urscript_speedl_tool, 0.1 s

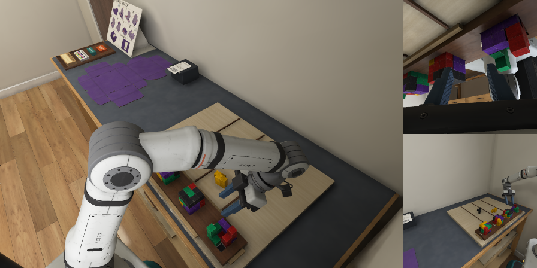R 26 615 367, -66 75 -3, 5 0 -100, 46. Camera 725, -4 69 73, 100 6 0

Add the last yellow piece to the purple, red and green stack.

speedl(in_tool([-0.020, -0.059, 0.023, 1.11, 0.15, 1.27]), a=5)
rq_move(148)
